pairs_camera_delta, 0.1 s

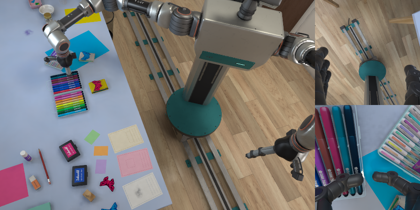R -484 -188 1340, -14 44 89, -34 -86 38, 13, tips 0 -15 127, 23 103 129, 0 15 131, -23 101 130. L 381 183 815, -11 51 86, -97 -22 0, 126, tips 0 76 145, 23 -74 147, 0 -74 147, -23 -74 147. Base. Camera 1115, 11 -51 -86

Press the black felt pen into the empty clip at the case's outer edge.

R: position x=-2 y=+4 z=+9 rotation rx=+0.2 ry=+0.1 rz=+0.0 grip=+2 thumb thumb_x=+0 thumb_y=-1 thumb_z=+2 index index_x=+0 index_y=+0 index_z=+0 middle middle_x=+0 middle_y=+0 middle_z=+0 ring ring_x=+0 ring_y=+2 ring_z=-2 | L: position x=-1 y=+0 z=+0 rotation rx=+0.0 ry=+0.1 rz=+0.0 | base forward=+0 left=+0 turn_left=+0.0
